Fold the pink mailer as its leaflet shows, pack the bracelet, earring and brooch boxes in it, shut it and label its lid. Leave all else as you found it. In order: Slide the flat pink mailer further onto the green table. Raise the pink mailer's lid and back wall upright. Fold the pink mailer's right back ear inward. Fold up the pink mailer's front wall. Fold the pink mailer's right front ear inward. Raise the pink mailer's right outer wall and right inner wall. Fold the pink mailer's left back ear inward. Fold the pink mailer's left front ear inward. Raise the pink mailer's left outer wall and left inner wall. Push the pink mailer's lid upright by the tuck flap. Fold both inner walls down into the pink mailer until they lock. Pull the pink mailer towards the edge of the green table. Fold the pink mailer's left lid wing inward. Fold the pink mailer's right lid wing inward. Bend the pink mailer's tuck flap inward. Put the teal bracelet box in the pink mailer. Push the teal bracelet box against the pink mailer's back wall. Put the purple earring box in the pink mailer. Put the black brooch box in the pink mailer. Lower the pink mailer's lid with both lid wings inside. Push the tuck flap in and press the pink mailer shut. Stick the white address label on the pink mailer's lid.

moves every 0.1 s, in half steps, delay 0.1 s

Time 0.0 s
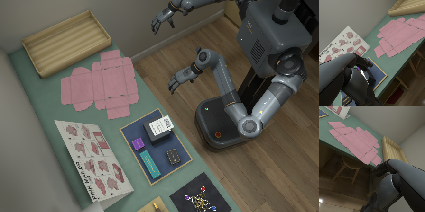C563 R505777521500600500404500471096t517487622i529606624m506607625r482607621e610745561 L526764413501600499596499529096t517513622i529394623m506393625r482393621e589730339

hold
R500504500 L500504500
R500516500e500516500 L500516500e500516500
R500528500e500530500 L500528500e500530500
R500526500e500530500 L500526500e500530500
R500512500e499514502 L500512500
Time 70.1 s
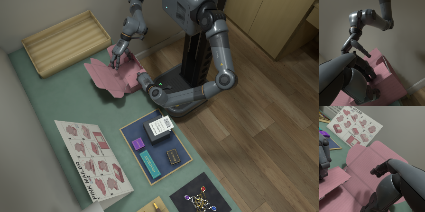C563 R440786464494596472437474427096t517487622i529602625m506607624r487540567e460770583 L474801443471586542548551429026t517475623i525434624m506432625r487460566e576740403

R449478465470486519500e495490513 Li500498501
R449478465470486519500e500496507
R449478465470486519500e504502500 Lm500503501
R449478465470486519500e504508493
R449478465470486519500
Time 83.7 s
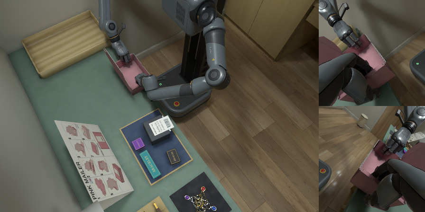C563 R443808489500600499555499416025t516526623i525567624m506568624r487540567e427712581 L476809439500600501554501416025t517474623i525432625m506432625r487460567e562724397

Rm500484493
Lm500516493
Ri499484495
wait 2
R490506513 L507508483
R490510513m500485493 L506512485
R491512511i499484496 L506516485m500515493
R491514511 L506518485
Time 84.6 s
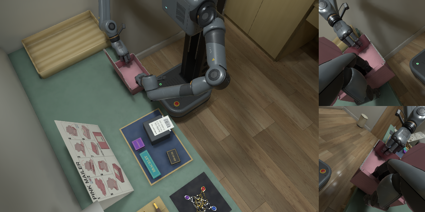C563 R443808489500600499554499416025t516526623i525567624m506567624r487540566e427712580 L476809439500600501554501416024t517474623i525433624m506433624r487460566e562725397

R489516510i499485496 L506520482i499516495
R488518509m500486494 L506520482i499515495m500513494r500499503
R488520509i499486495 L506524482
R488524509i499487495 L505526484m500512495
Ri499488496m500488495r500500503 Li499513495
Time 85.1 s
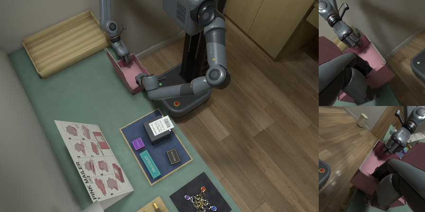C563 R444809489499600498555499416023t516526623i525565624m506566624r487540564e427713580 L475810440498600500554501416023t517474623i525435624m506435623r487460564e562725397

Rm500489495 L506526482500498493500i499512496m500511496r500499505
Ri499490497m500490496r500500504 Lm500510496
Ri499491497r500500505 Li499511497r500499506
Rm500491496 Lm500509497
Ri499491497m500491496r500501505 Li499510497r500499507
Ri499492497m500491496r500501505 Li499510497m500508497
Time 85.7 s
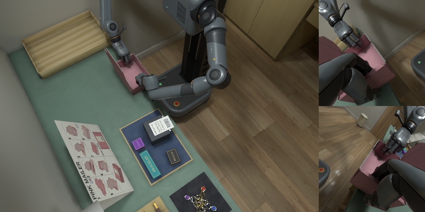C563 R444809489498600497555499416023t516526623i525566624m506566624r487540565e427713580 L476810440497600500554501416023t517474623i525434624m506434624r487460564e562725397

R489524510i499492498m500492496r500501505 L505530484r500499507
R490528508m500492497r500501505 L504532486i499510498m500508497r500499508
R491530507i499492498 L504534486i499509498
R491532507i499493498r500501506 L503538488m500507498
Rm500493497 Lr500499509
Li499508498m500506498
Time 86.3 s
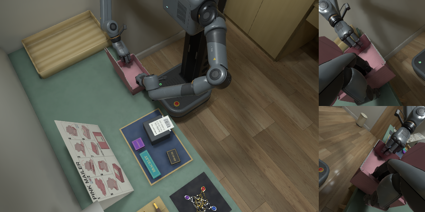C563 R444810489498600496554498416023t516526623i525566624m506566624r487540565e427714580 L475810440496600499555502416023t517474623i525434624m506434624r487460564e562726397

Ri499494499m500494498r500502506 Li499507498
Ri500495499 Lm500505498r500498509
Li499506498
Rm500495498 Lm500504498r500497510
Ri500495499r500502506
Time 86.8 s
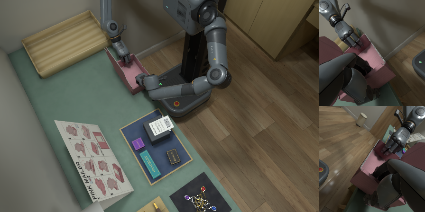C563 R444810489498600496554498416024t516526623i525566624m506567624r487540566e427714581 L475810440496600499555502416024t517474623i525434624m506434624r487461565e562726397

R490524508i500496499 L505530487i500505499
R490518508m500495498 L505524487m500504499
R490510508 L504518486
R489506510m500494498r500501505 L504512486
R489506510 L504510486
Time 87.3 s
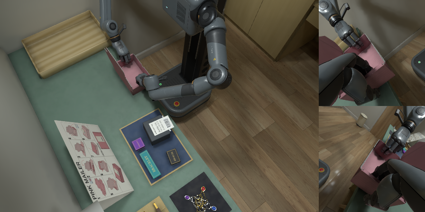C563 R443809490499600498554499416028t516526623i526570625m506570625r487541569e427713581 L476809439497600499554501416027t517474623i526430625m506430625r487460569e563725397

R489508510 L504508486
Ri499491498m500490497r500500501 L505508487m500509497r500498505
R492508509 L506510485i499512497r500499502
Ri499490497m500489496r500499500 L505512487m500512496r500500501
Ri499489497m500488495r500499499 L505516487i499514497
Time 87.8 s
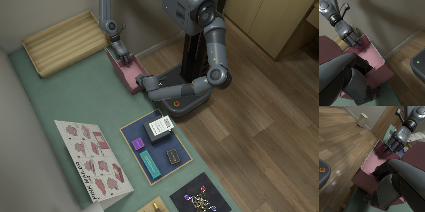C563 R443809490499600498554499416029t516526623i526571625m506571626r487541570e427713581 L476809438498600500554501416030t517474623i526428625m506428626r487459571e563724397

Ri499488497 L505518487i499514496m500513495r500501500
Rm500487495r500500499 L508522486i499515496m500514495
Ri499488497r500500499 L508524486r500501500
Ri499487497m500487495 L509524484i499514496m500513495r500500501
Rm500486495r500499499 Li499514496m500513495r500499500
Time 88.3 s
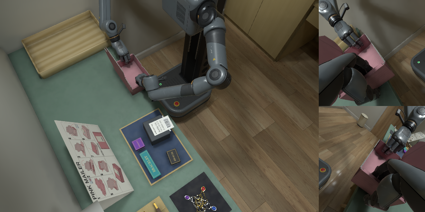C563 R443809490499600499555499416028t516526623i526570625m506570625r487541568e427713581 L476809439498600500554501416027t517474623i526431625m506431625r487459567e563725397

Ri499486497r500499499 L510524483i499514496m500513495r500500501
Ri499486496r500499498 L510524483i499514496r500501501
Rm500485494r500499498 Li499514496m500513495r500501501
Ri499486496r500498498 Lr500501501
Ri499485496m500485494
Rm500485494 L511522481r500502501
R489506514 L511516481
R488504516i499485496m500484494 L510510478
R485504517i499484496 L511508477i499514497
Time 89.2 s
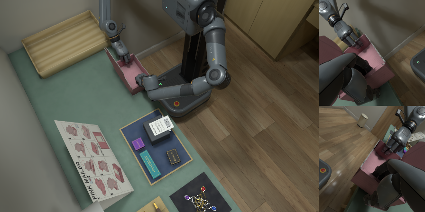C563 R443809490500600499555499416028t516526623i526570625m506570625r487540566e427713581 L476809439499600500553501415026t517474623i525431624m506431625r487460567e562725397

R484506519 L511508477m500513495
Ri499483495m500483493 L511508477
Ri498482495m500482493 L511510477
Ri498482494r500501500 Li498518495m500516494r500501499
Ri498481494m500481492 L510510478m500517494
L510512478i498519494m500518493
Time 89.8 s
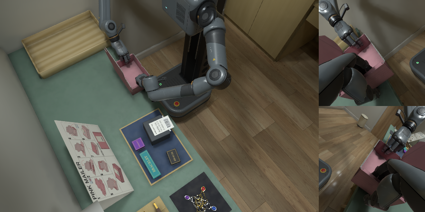C563 R443809490500600499555499416028t516526623i526571625m506571625r487540566e427713582 L476809438499600500554501416028t517474623i526429625m506429625r487461567e563724397

Ri498480494m500480492r500500501 L510514478
L510516478i498520494r500500499
Rm500480491 L511518477i498520494m500518493
Ri498479493m500479491r500500501 Lm500519492
Li498520493
Ri498478493m500478491 Li498521493
Rm500478490 Lm500519492
Ri498477492 Lr500500501
R488508516m500477490r500500502 L510520478i498521493m500520492
R489508514 L510522478m500520491
R489510514i498477492r500501502 L509526480i498521493r500500502
R488510512i498477492m500477489 L509528480
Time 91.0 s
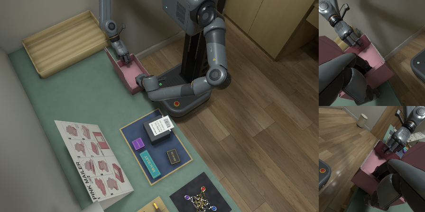C563 R443809490500600498554499416027t516526623i526569625m506569625r487540567e427713581 L476809438498600501554502416026t517474623i526431625m506431625r487460565e563725397

Ri498477492 L509530480
R488510512 L508534482i498520493r500500504
R489510510i498478492 L510536483
R489512510 L510538483
Lr500499507
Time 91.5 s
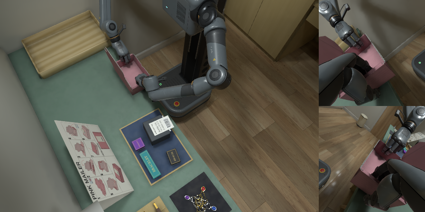C563 R443809489499600498554499416024t516526623i525566624m506566624r487540566e427713580 L475810439496600501554502416024t517474623i525434624m506434624r487461563e562726397

Ri498481493m500482491 Li499517494m500515493
Ri498482493 Li499516494r500498508
Ri499482494m500483491 Li499516495r500498508
Ri499483494m500484492 Li499515495m500514494r500497509
Lr500498508
Ri499484494 Li499514496m500513495r500498508
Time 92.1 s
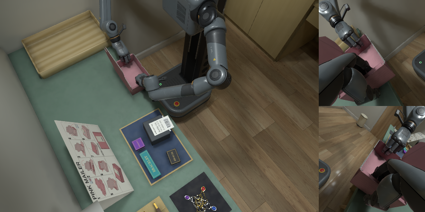C563 R444809489499600498554499416023t516526623i525565624m506566624r487540566e427713580 L475810439496600500554502416023t517474623i525434624m506434624r487460565e563726397

Rm500485492 Lm500512495r500498508
Ri499485495m500485493 L509538480i499513496
R488510512m500486493r500500503 L508538482i499513496m500512495r500498508
L507540483
R489510510i499486495 Li499512496m500511495
R490510508i499486496m500487494 L505540484i499512497r500498509
Ri499487496 Li499511497m500510496
R491510507m500488494 L504540486
Ri499488496r500500502 L503540488i499510497m500509496
R492512505m500489495 Lr500498510
Ri499489496 Li499509498m500508497
R492510505i499490497 L504540489i499508498
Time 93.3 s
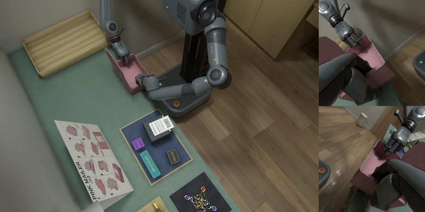C563 R444809489499600498554499416023t516526623i525565624m506565624r487540566e427713580 L475810439495600500555502416023t517474623i525435624m506434624r487461565e563726397

Rm500490496 Lm500507497
Ri499491497m500491496 Li499507498r500497510
Rr500501503 Lm500506497
Ri499492497m500492496 Li499506499m500506498
Ri499493498m500492497 L503538488
R492506505m500493497 L503528488i500505498m500505498
R491504507i499493498 L504516486500500488500i500505498
Ri499493498m500493497r500501502 L504514489495500497500m500506498r500496509
R494504506m500493497 L505512491490500508500r500497507
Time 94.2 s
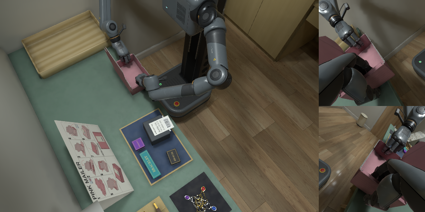C563 R443809489499600499554499416024t516526623i525567624m506567624r487540567e427713581 L475809438494600498555501416026t517474623i526431625m506431625r487460570e564725397

Ri499493498 L507514492485500517500r500497506
R494504506m500493497 L508518495481500521500r500500504
R492504509i499493498 L510518492482500519500r500500502
R490504513r500500501 L512516488486500515500m500508497r500500498
R489504514i499493498m500493497 L512516484493500508500i499508499r500500497
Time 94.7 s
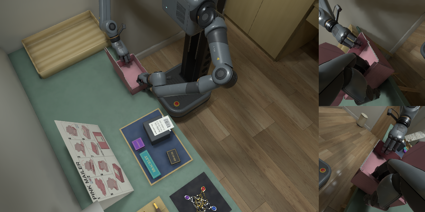C563 R443809490499600499554500416026t516526623i526569625m506569625r487541568e427713581 L476810439475596485554501416027t517474623i526431624m506431625r487458574e570722397

R488506516i499492498 L512514479m500509497r500500496
R488506516m500490497 L511512477497500498500r500501496
R488506516i499489498r500499499 L510512478i499511498m500512497r500501496
R487506518m500487496 L510512478i499513497m500514496r500501497
R487506518i499486497r500499498 L510512478i499515497m500515496r500501498
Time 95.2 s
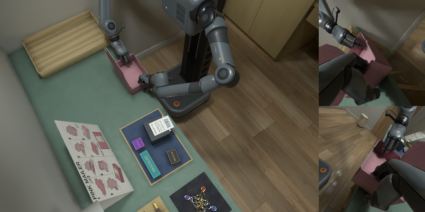C563 R442809491500600499554499416031t516526623i526574626m506574626r487540568e428713582 L477810437473595485554502416031t517474623i526427626m506426626r487459568e572723397

Ri499484496m500484495 L510514478i499516496m500516495
Ri498482496m500482494 Li498518496m500518494
Ri498481495m500481494 Li498519496m500519494
Ri498480495m500480493 Lm500520494
Ri498479495m500479493 Li498520495m500521493
Ri498478494m500478492 Li498521495
Ri498477494m500477492 Li498522494m500522492
R489508514i498476493m500476491 L510516478i498523493m500523492
Ri498475493m500476491r500501500 L510520478m500523492
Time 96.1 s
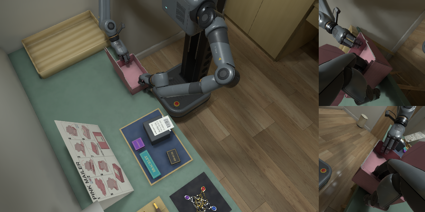C563 R442809491500600499554499416030t516526623i526573625m506573626r487540566e428713582 L476811438473595485554502416030t517474623i526428625m506428625r487460567e572723397

R488510516i498475492m500476490 L513524478i498523493m500523491
R488510516i498475492m500476490 L513526478m500523492
R488510516i498475492m500476490r500500501 L513528478i498522494m500522492
R489510514m500475490 L514530476m500522492
R489510514i498475491 L514532476i498520494
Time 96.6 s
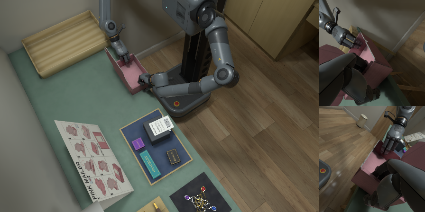C563 R443809490500600498554498416028t516526623i526570625m506570625r487540566e428713582 L476811439472595485554503416025t517474623i525433624m506432624r487460567e571724398

R487510513i498475491m500476489r500500501 L513532478
R488510512 L513532478m500519493
R488510512r500500502 L512532479r500499501
R488510512 L512532479m500517494r500499502
R488510512r500501502 L512530479i499516495
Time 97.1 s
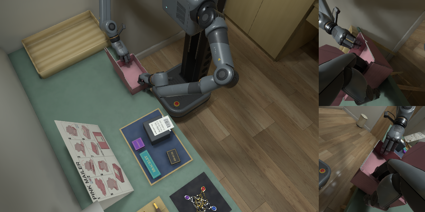C563 R443809489500600498554499416024t516526623i525566624m506566624r487540566e427713581 L475812439471595485554503416022t517474623i525436624m506435623r487460565e570725398

R488510512i498479492m500480490 L512530479i499515496m500515495
Ri498480492 Li499514496m500514495r500499503
Ri498481493m500482491r500501503 Li499513496
Lm500513496r500499504
Ri498482493 Li499512497m500512496
Rm500483492 Li499511497r500499504
Ri499483494m500484492 Li499511497m500511496r500499504
R488508512r500501503 L508532482i499510497m500511497
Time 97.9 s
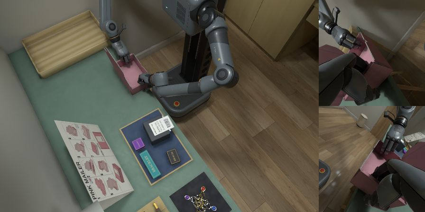C563 R443809489499600498554499416023t516526623i525565624m506566624r487540566e427713581 L475812439471595485554503416023t517474623i525435624m506435624r487460566e570724397

R490508508i499484494 L507532483m500510497
R491510507i499484495m500485493r500500503 L506532485i499509497r500499504
R493508508i499485495m500486493 L505532487m500509497
R494508506i499486495m500487494 L504532489i499508498
R494508503i499487495m500488494 L503534490i499507499m500508498r500499505
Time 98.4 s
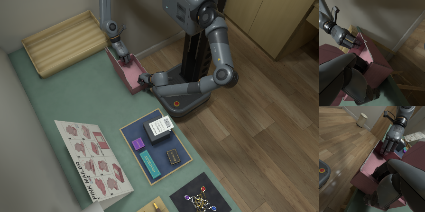C563 R444809489499600498554499416021t516526623i525564624m506564623r487540566e427713580 L475812439471594484554502416022t517474623i525436624m506435624r487460565e570725397

Ri499488496m500489495r500501503 Li499506499m500507499
Ri499490497m500491495 Li500505499m500505499
Ri499491497m500492496 Li500504499
Ri499492497m500493496 Li500503499m500504499r500498506
Ri499493498m500494497 Li500502499m500503499r500498507
Ri499494498 Li500502499
Ri500495498m500495498r500500502 L504530489i500501500m500502499
R493504508i500495498m500496498 L504520489
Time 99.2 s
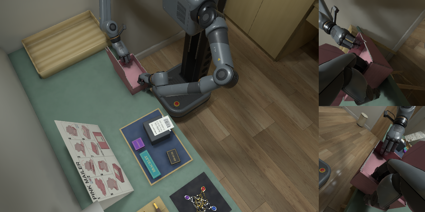C563 R444809489499600499554500416021t516526623i525564624m506564623r487541567e427713580 L475812439471594484554502416023t517474623i525434624m506434624r487460566e570724397

R489500507i500496499m500496499 L500510488i500501500m500502499
R475498504m500496499 L485506486
R458498496i500496499m500496499r500499500 L471504483499498495500
R450500491501498498500m500496498 L461506479r500499503
R446500489i500496499m500496498r500500499 L455506478500498496500r500500501
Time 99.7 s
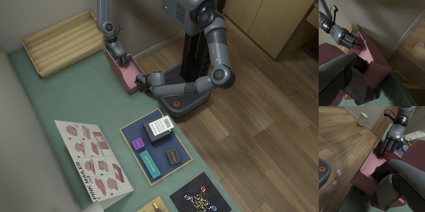C563 R436809488499600500555500416024t516526623i525566624m506567624r487540569e427714579 L470811437473595483555500416027t517474623i526430625m506430625r487459570e565725397

R445500486501498498500r500500498e495506481 L453506477
R447500487i500496499m500496499 L458508477499496497500i499506498r500501500
R465500493m500496499 L475508483m500507497
R486502501 Li499506498r500500501
L502506492i499506499m500507498r500499500
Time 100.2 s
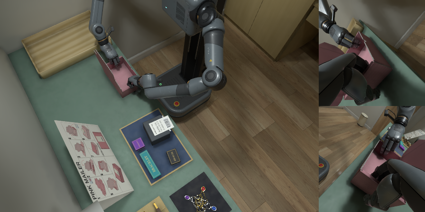C563 R427809485500600500556500417026t516526623i525568625m506568625r487540567e426715575 L461812434474595482556500417027t517474623i526431624m506431624r487459569e559727397

Lr500500499
L501506494
Li499507499
Lm500507498r500501499 B501500500
Li499506498 B503500500
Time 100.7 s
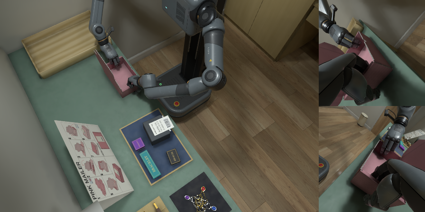C563 R427809485500600500556500417026t516526623i525568625m506568625r487540567e426715575 L461812435475595482556500417026t517474623i525432625m506432624r487459568e558727397

B504500500
B505500500
B505500500
B506500500
B507500500
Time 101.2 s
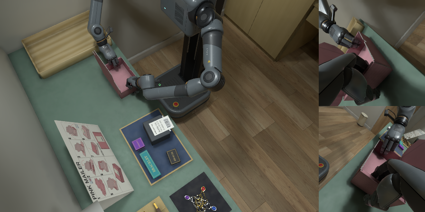C563 R425809483500600500556500417026t516526623i525569625m506569625r487540567e423715573 L458812433475595482556500417025t517474623i525433624m506433624r487460567e556727396

Li500505499m500505498r500500499 B508500500
B509500500
Rm500494498 Li500504499 B509500500
Lr500501500 B509500500
Ri499494499 B510500500
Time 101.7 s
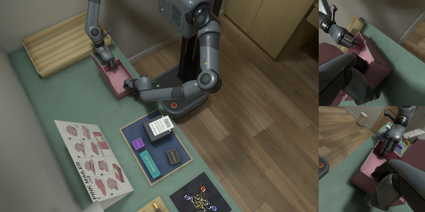C563 R421809480500600500556500417026t516526623i525569625m506569625r487540567e419715571 L454812430475595483556500417025t517474623i525433624m506433624r487460566e552727393

Lm500504499 B511500500
B511500500
Ri499493498 B510500500
Rm500493498 Li500504500 B510500500
Lr500500501 B510500500
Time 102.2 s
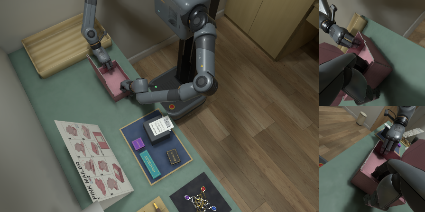C563 R416809477500600500556500417026t516526623i525568625m506568625r487540567e415715567 L450812427475595482556500417026t517474623i525432625m506432624r487460566e547727390

B510500500
B510500500
Lm500505499 B510500500
R497500505 B509500500
B508500500
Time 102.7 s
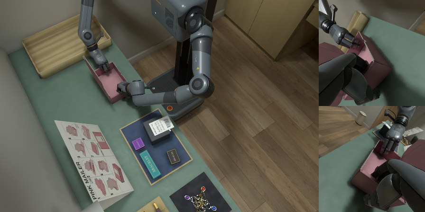C563 R411809474500600500556500417025t516526623i525568624m506568624r487540567e410715564 L445812424475595483556500417026t517474623i525431625m506431625r487460567e543727387

B507500500
Li500505498 B507500500
B506500500
B505500500
B504500500
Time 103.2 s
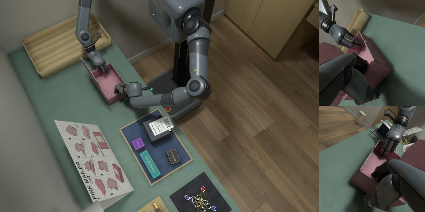C563 R409809472500600500556500417025t516526623i525568624m506568624r487540567e407715562 L442812422475595483556500417026t517474623i525431624m506431625r487460567e540727385

Li499506499m500506498 B503500500
hold
Ri500495499 Lr500499500 B501500500
Rm500495498
hold
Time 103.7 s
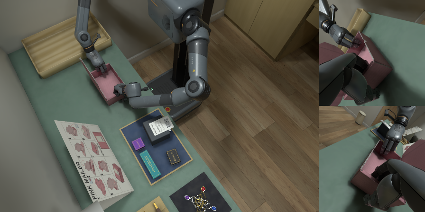C563 R408809471500600500556500417026t516526623i525568625m506568624r487540567e406715562 L441812421474595483556500417026t517474623i525431625m506431625r487459567e539727384

hold
R500502500500500500500m500494499 L500496500500500500500t500502501i500505499m500505499
R501510498 L497478505503500495500t500507500i500499499m500499498
R500518500m500495499 L491454507508502491500t500512500i501490499m500490499r500501500
R501518503 L492426502512504484500t500512500i501486500m500486499
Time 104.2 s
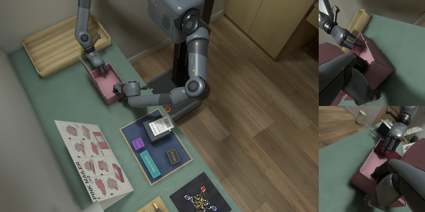C563 R408810470499600500556500417022t516526623i525564624m506564624r487540565e406716561 L441807422477596485556500417035t517481623i526429624m506429623r487459567e538725384

Ri500499500m500499500 L497410494512510479500m500488501
Ri500501500m500501500r500500503 L508418479510520483500m500494501
R499516506 L517436468506532490500
Ri500502501m500502500r500501504 L520444463503538495500
Ri500503501m500502501 L518446462503538495500
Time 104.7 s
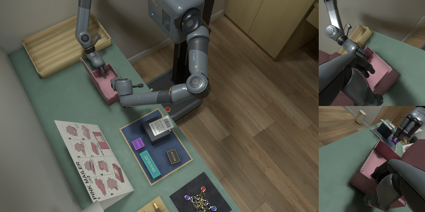C563 R408810470498600499556500417023t516526623i525565624m506565624r487540565e406716561 L445786417487599495536500407054t517488624i527419624m506418624r487460567e538718382

Rm500503501r500500505 L512456463503536495500
Ri500502500 L502468464505536499500
L490486469509538501500
L481500473511536502500
Rr500501504 L477506472511534502500
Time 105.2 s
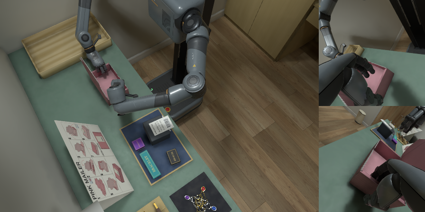C563 R408810470498600499556500417026t516526623i525568625m506568625r487540566e406716562 L445779408488599506502506400054t517488624i527419624m506418624r487460567e531719383

L478508471511536502500
L478506471511536502500
L478508471511534502500
L476508470511534502500
L473508470511534502500
